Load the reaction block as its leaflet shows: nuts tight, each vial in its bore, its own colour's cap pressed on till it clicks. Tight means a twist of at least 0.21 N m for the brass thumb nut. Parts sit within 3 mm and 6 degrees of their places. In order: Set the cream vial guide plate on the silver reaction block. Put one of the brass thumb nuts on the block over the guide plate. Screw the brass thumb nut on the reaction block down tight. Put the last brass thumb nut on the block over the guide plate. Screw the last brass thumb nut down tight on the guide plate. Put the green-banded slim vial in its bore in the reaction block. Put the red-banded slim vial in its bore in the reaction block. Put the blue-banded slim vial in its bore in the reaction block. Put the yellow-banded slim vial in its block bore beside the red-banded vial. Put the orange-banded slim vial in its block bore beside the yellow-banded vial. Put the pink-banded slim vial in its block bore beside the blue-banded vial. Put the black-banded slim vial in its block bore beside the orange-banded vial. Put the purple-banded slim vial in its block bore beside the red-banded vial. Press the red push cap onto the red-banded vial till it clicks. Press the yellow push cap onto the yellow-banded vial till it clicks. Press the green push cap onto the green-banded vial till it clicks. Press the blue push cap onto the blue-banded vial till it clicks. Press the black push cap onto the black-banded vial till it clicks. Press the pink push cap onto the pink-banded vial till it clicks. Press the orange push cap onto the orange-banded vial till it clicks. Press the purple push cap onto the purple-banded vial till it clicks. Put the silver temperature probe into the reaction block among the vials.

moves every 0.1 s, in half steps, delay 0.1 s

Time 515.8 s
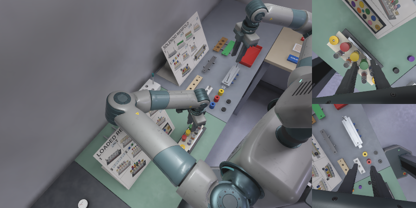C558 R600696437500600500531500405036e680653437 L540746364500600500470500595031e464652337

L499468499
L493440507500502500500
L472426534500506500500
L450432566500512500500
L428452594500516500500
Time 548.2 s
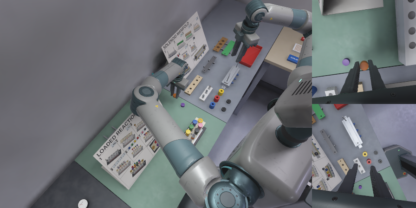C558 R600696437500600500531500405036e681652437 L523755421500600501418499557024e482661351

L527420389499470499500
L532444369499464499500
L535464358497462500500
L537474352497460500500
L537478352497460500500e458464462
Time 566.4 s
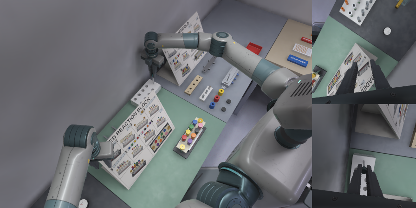C558 R490740450500600500582500442013e575671439 L444696301500600500400500490036e444636216

R506366497
R512354484
R522356466
R539380437
R554408410e538456521
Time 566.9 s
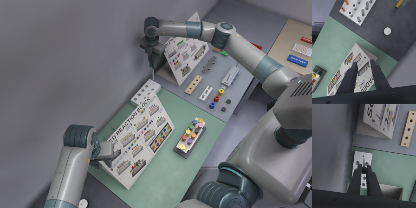C558 R492715447500600501582500442013e577658441 L444696301500600500400500490036e444636216

R568444387e547462521
R576470373
R581488364
R581496362496502499500
R581500362
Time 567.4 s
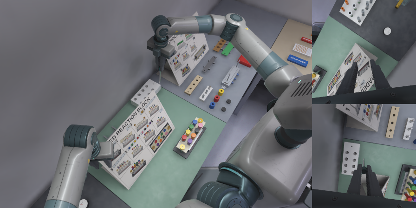C558 R504706425499600501582501442013e586653445 L444696301500600500400500490036e444636216

R581502362
R581502362
R581500362
R581500362
R581500362e470496488
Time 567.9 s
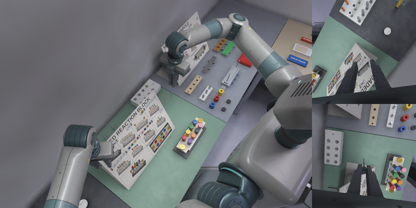C558 R519706399499600501581501441013e587654446 L444696301500600500400500490036e444636216

R581500362499502499500e460490484
R581500362e449488478
R581504362e437492473
R579510364e427494466
R569522383
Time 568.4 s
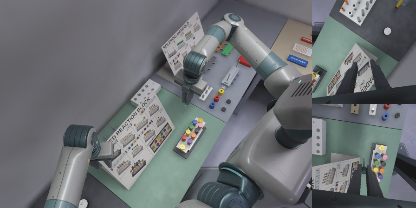C558 R533706372499600501581501441013e577652441 L444696301500600500400500490036e444636216

R555534409
R536530440
hold
hold
hold
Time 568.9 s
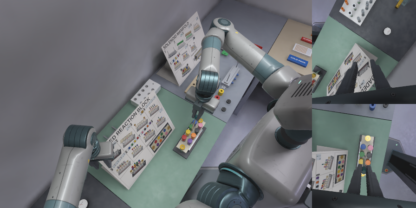C558 R541711358500600500581500441013e569654437 L444696301500600500400500490036e444636216

hold
hold
R504528499
R504556499
R504580499
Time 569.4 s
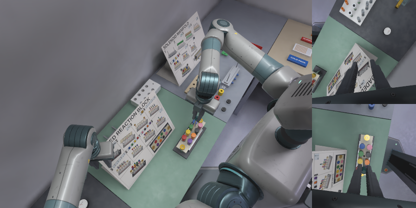C558 R542714358500600500581500441013e569657437 L444696301500600501400500490036e444636216

R504588499
R503584500
R503580500
R504574499
R504572499
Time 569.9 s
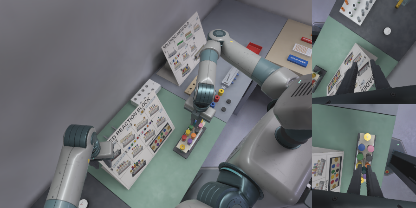C558 R542731358500600500581500441013e571671436 L444696301500600500400500490036e444636216

R503562500
R503550500
R503530500
hold
hold
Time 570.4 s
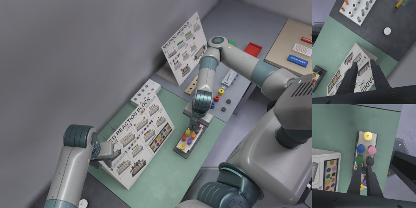C558 R542740357500600500581500441013e573678436 L444696301500600500400500490036e444636216

hold
R503500500
hold
R503502500
R501502501
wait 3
R503502500500500500515
R503502500500500500511
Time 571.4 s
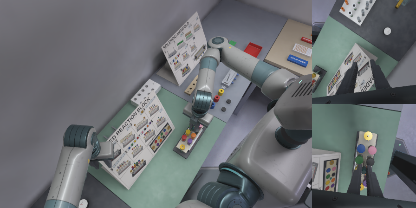C558 R541740358500600500581500441015e573678436 L444696301500600500400500490036e444636216

hold
hold
R503494500
R503468500501500501506e492470503
R504438501e487448504
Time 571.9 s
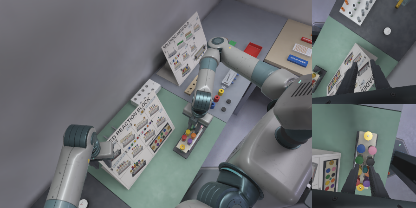C558 R541740358500600500581500441024e573678436 L444696301500600500400500490036e444636216

R507400507e490420510
R512378517e505404518
R520374542499502499500e540398533
R534386569499502499503
R548414597499504499500
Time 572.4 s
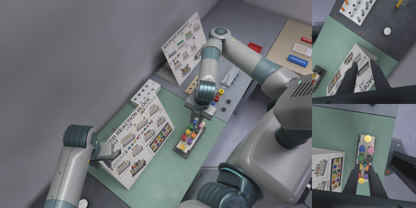C558 R543721361500600500580501440027e576660440 L444696301500600501400500490036e444636216

R561438615500504500500
R571458625500504500500
R577466628500504500503
R582470625501504499500
R588470622501506499500e693484520
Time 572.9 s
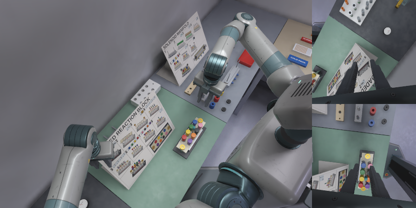C558 R554710384499600499579500438030e609655451 L444696301500600501400500490036e444636216

R592470617
R596470616501506499500
R599470613
R601470612501506499504
R601470612
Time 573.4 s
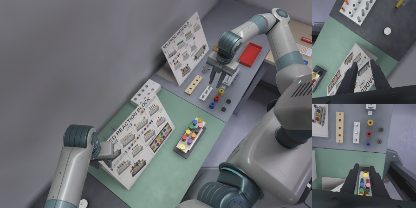C558 R572704406500600500577500436030e646653450 L444696301500600501400500490036e444637216

R602470610501504499500
R602470610501504501500
R601470609501506501500
R595472600
R580476586501504499505
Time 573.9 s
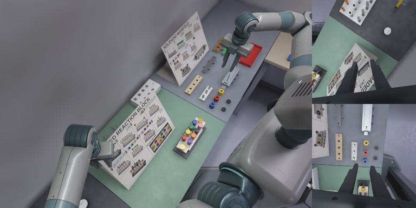C558 R591699428499600499575500433034e675653440 L444696301500600501400500490036e444637216

R556484560
R532490533501502499497
hold
hold
hold
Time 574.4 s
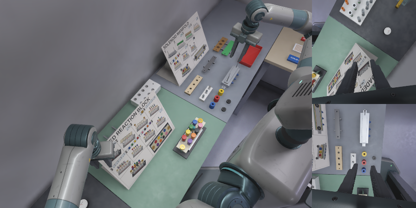C558 R600696438499600499574500432036e682653436 L444696301500600500400500490036e444636216

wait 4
R500498497
R499498496
hold
hold
hold
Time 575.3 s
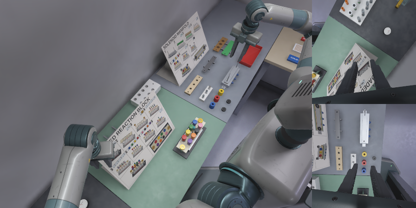C558 R599696438500600500574500432036e681653436 L444696301500600500400500490036e444636216

hold
hold
hold
hold
hold
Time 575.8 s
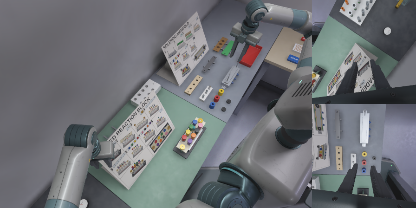C558 R599696438500600500574500432036e681653436 L444696301500600500400500490036e444636216

hold
hold
hold
hold
hold
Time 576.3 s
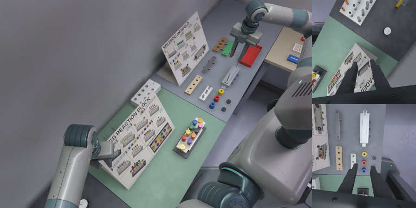C558 R599696438500600500574500432036e681653436 L444696301500600500400500490036e444636216

done
